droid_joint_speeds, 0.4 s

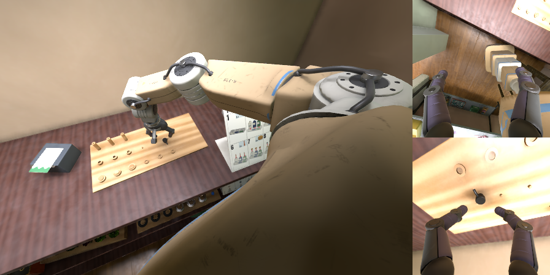R joints 78 6 -113 41 -64 -5 85, 524 -255 869, 17 -18 -97, 72 70 0, 52, tips 0 -35 146, 0 34 147. L joints 155 29 -133 97 -84 52 -131, 355 313 1280, 0 0 -100, 0 -100 0, 126, tips 0 75 146, 0 -74 147. Torso joints 606. Base. Head -48 53. Camera 67 -54 1467, 40 -45 -80, -74 -67 0

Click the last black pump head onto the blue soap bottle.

[-0.02, -0.02, -0.01, -0.06, 0.02, 0.02, -0.02, 0.59, 0.000, 0.000, 0.000, 0.000, 0.000, 0.000, 0.00, 0.00, 0.00, 0.00, 0.00, 0.00, 0.00, 0.00, 0.000, 0.000, 0.000, 0.000, 0.000, 0.000, 0.000, 0.000, 0.000, 0.000, 0.00, 0.00]
